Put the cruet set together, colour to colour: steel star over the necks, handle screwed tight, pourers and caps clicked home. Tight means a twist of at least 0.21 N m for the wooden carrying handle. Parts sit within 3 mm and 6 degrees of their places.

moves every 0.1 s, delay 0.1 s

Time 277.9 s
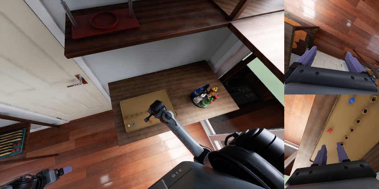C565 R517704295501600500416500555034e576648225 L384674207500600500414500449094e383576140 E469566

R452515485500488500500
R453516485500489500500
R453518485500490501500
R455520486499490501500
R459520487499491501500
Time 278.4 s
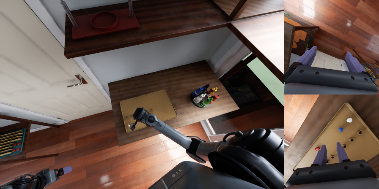C565 R491713286501600500407500536034e568650238 L384674207500600500414500449094e383576140 E469566

R469520491500492501500
R481519495500493500500
R492514498500496500500
R497509499
R501505500
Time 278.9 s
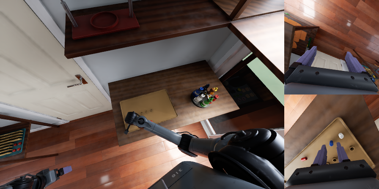C565 R478723283500600500403500525034e558650244 L384674207500600500414500449094e383576140 E469566

R501503500
hold
hold
hold
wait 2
R500504501
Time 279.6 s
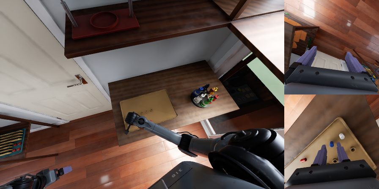C565 R479724283500600500403500525034e558650244 L384674207500600500414500449094e383576140 E469566

R500508501
R500512501
R500516500e499499506
R500514500
R500509501
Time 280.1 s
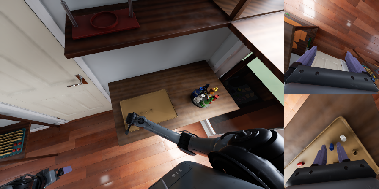C565 R479730283500600500403500525034e557650245 L384674207500600500414500449094e383576140 E469566

R500504500
hold
hold
R500500500500500500466
hold
hold
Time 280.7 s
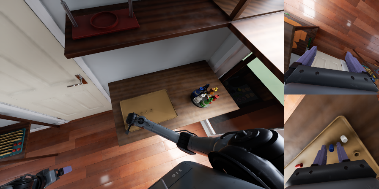C565 R479732283500600500403500525034e557650246 L384674207500600500414500449094e383576140 E469566

R500500500
hold
hold
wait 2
R500495500
R501488500500501500500
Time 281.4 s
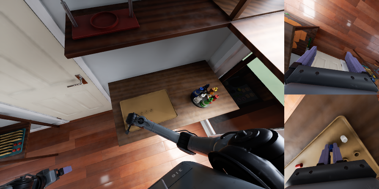C565 R479731283500600500403500525014e557650246 L384674207500600500414500449094e383576140 E469566

R508481503500503500500
R516477508500505500500
R529477514500507500500
R538479518500508500500
R544482520500508500500
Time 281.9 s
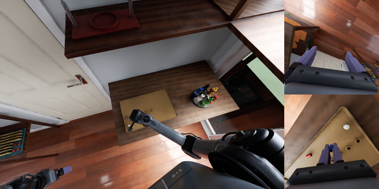C565 R488720288500600500406500533014e563650242 L384674207500600500414500449094e383576140 E469566

R545483521500508499500
R545485521500509499500
R545486522500510499500
R545486522500510500500
R544486522500511500500
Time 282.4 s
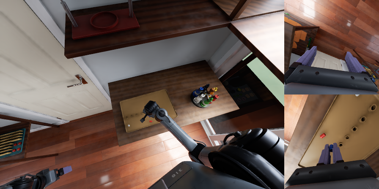C565 R513711299500600500413500549014e571650231 L384674207500600500414500448094e383576140 E469566

R545487521500511499500
R546487522500511499500
R546487522501512499500
R545487522501512500500
R545488522500512500500
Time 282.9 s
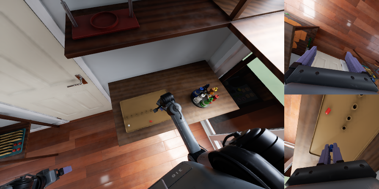C565 R538704311500600500425500566014e568649225 L384674207500600500414500449094e383576140 E469566

R545488522500512499500e487502511
R545488522500512499500e490502515
R546488522500512500500
R546488522500512500500
R546487522500512499500
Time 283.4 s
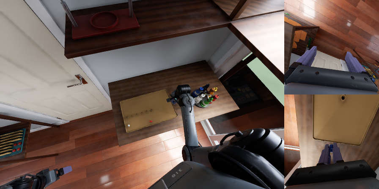C565 R564697323499600500443500582014e561650231 L384674207500600500414500449094e383576140 E469566

R546487522500512499500
R546488523500511499500
R545489522500511500500
R546488522500511500500
R546489522500510499500
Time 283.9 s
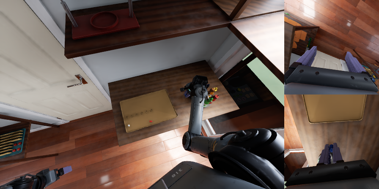C565 R589691335499600500462500592014e564650247 L384674207500600500414500449094e383576140 E469566

R547489523500510499500
R546490522501509500500
R546491522501509500500
R544494521500508499500
R542496520500507499500
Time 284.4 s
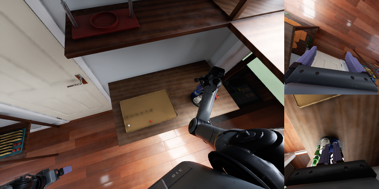C565 R615686347499600500479500598014e575646264 L384674207500600500414500449094e383576140 E469566

R531503514500507500500
R519509509500506500500
R508511504
R502509501
R500506500
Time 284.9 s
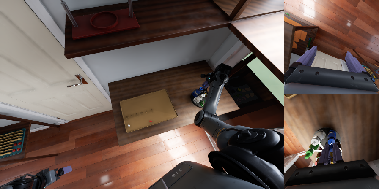C565 R627688352500600500488500599014e583641274 L384674207500600500414500449094e383576140 E469566

R500503500
R500501500
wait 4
R500501500
R499503500
R499504499
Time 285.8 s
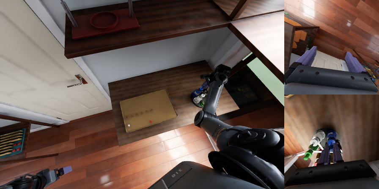C565 R627690352500600500488500599014e583641273 L384674207500600500414500449094e383576140 E469566

R499505499
R500506500
R500506500
R500506500
R500506500
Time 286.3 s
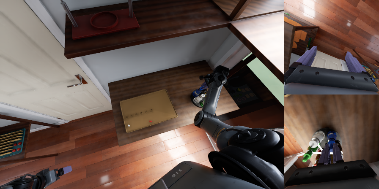C565 R627693352500600500488500599014e583641273 L384674207500600500414500449094e383576140 E469566

R500506500
R500506500
R500505500
R500502500
hold
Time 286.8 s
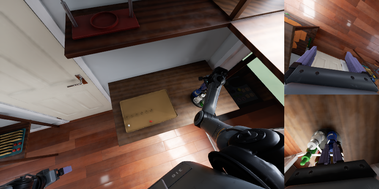C565 R627696352500600500488500599014e583641273 L384674207500600500414500449094e383576140 E469566

hold
R499505498
R498508496
R497511495500500500500
R496514493
R496515493
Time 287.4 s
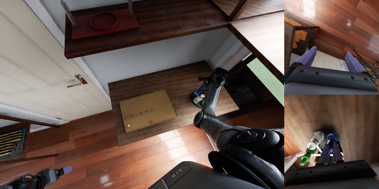C565 R627696352500600501488499599014e582642272 L384674208500600500414500449094e382576140 E469566

hold
R496511495
R497507497
R499502499
R500497500
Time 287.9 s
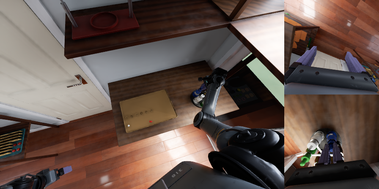C565 R627696352500600501488499599014e582642272 L384674208500600500414500448094e382576140 E469566

R500494500
R500493501
R500496500
hold
hold
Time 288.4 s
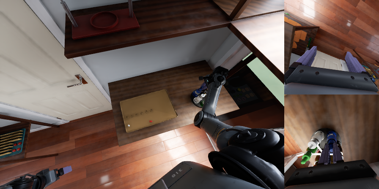C565 R627694352500600501488499599014e583641273 L384674207500600500414500449094e383576140 E469566

R500501499
R500504499
R499504500
R500502501500500500512
R500501500
hold
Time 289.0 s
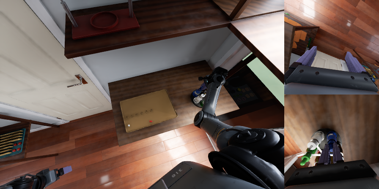C565 R627696352500600500488500599014e583641273 L384674207500600500414500449094e383576140 E469566

hold
hold
hold
hold
hold
R500494500
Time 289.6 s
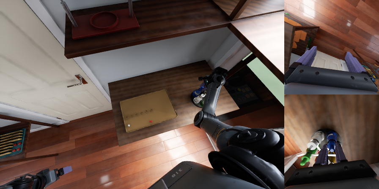C565 R627696352500600500488500599026e583641273 L384674207500600500414500449094e383576140 E469566

R498487500
R490483498500498500500
R479482495500497500508
R465486489500497500500
R455492484500497500500
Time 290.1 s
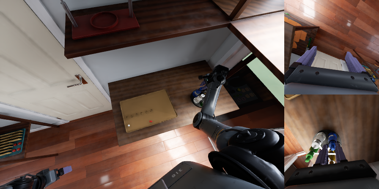C565 R622689351500600500486500599026e581643271 L384674207500600500414500449094e383576140 E469566

R449498480499496500500e476512473
R449501478499496500500e476511471
R450503477500496501500e480509469
R451505476500495501500e483507467
R451507476500495500500
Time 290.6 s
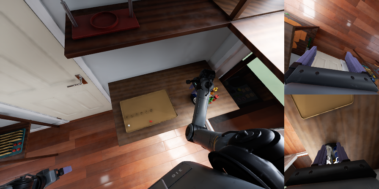C565 R596687341500600500479500598034e569649255 L384674207500600500414500448094e383576140 E469566

R451508477500495500500
R451508477499494501500
R451508477499494501500
R451508476500495500500
R451509476500495500500
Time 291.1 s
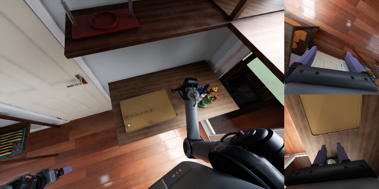C565 R568691328500600500469500595034e564650238 L384674207500600500414500449094e383576140 E469566

R451509477500494501500
R451509478500494501500
R451510477500494500500
R451510478500494500500
R452511478500494501500
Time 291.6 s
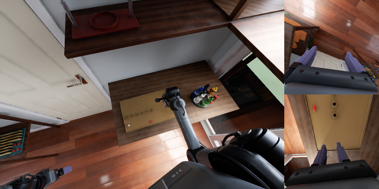C565 R541696315501600500459500591034e569649229 L384674207500600500414500449094e383576140 E469566

R451511478500495501500
R451511477500495500500
R451511477500494501500
R452513477499494501500
R452514477499495500500
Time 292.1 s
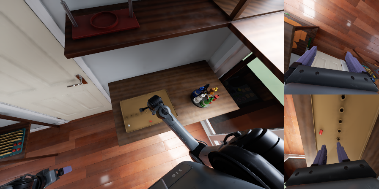C565 R514702302500600501449500586034e572650232 L384674207500600500414500449094e383576140 E469566

R452514478500495500500
R453514477500495501500
R453515476500496501500
R453517476500496501500
R455519478500496501500
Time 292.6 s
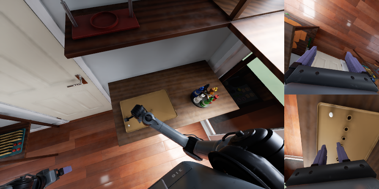C565 R488710289501600500441500581034e563650241 L384674207500600500414500449094e383576140 E469566

R459520479500496501500
R469519485500497500500
R481518491500498500500
R491514496e492498504
R498509498
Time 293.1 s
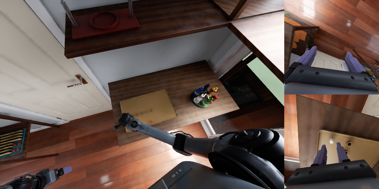C565 R468721280501600500436500577034e550649245 L384674207500600500414500449094e383576140 E469566

R500505501
R500503500
hold
hold
R500500500
hold
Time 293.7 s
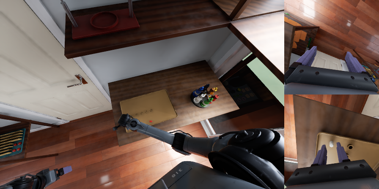C565 R468724280500600500436500577034e549649246 L384674207500600500414500449094e383576140 E469566

hold
R500504500
R500508500500499500500
R500513500
R500516500
R500513500
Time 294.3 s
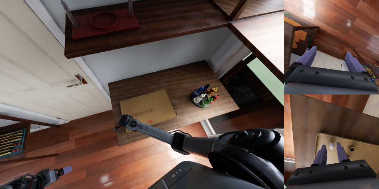C565 R468728280500600500436500577034e548648246 L384674207500600500414500449094e383576140 E469566

R500509500
hold
hold
R500500500500500500466
hold
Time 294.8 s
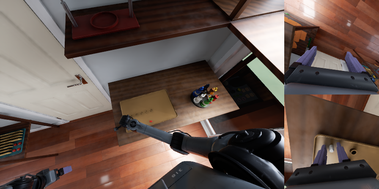C565 R468732280500600500436500577034e547648246 L384674207500600500414500449094e383576140 E469566

hold
hold
hold
hold
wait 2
R500495500
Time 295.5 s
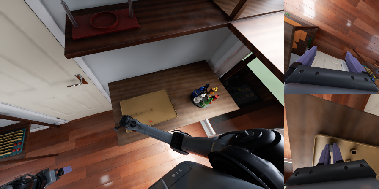C565 R468732280500600500436500577013e547648246 L384674207500600500414500449094e383576140 E469566

R502488500500501500500
R509481503500502500500
R518477507500503500500
R530477512500504500500
R541479515500505500500
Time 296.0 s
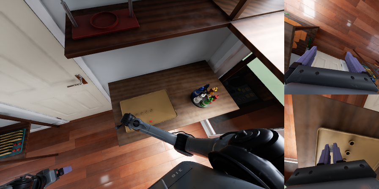C565 R473723282500600500438499579013e552649244 L384674207500600500414500449094e383576140 E469566

R547482516500505500500
R548484517500506499500
R548485518500506499500
R548485518500506499500
R548486517500506500500
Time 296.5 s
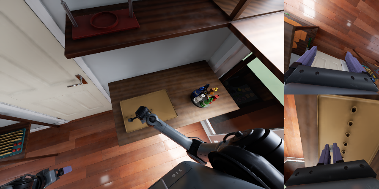C565 R499713291500600500447500585013e569650236 L384674207500600500414500449094e383576140 E469566

R548487518500507500500
R549488518500507499500
R548487518500507499500
R548487517500507500500e495497482
R548488517500507500500e490498484
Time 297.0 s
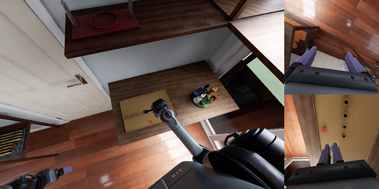C565 R526705300499600500458500591013e575648225 L384674207500600500414500449094e383576140 E469566

R549488518500507499500e489499490
R548488518500507499500
R548488518500508499500
R548488518500508500500
R548487519500507500500
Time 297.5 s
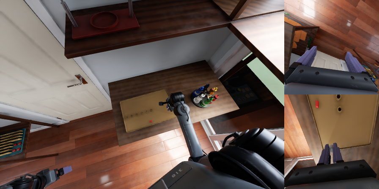C565 R553699310500600500472500596013e567648220 L384674207500600500414500449094e383576140 E469566

R547488518500507499500
R548488519501507499500
R549488519500507499500
R549489518500507500500
R549489518500507500500
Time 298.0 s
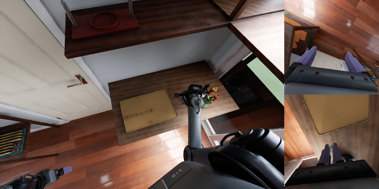C565 R580692319500600500485500599013e563650230 L384674207500600500414500448094e383576140 E469566

R548489518500506499500
R549489519500506499500
R550490518500506500500
R549491518500505500500
R547493518500505499500
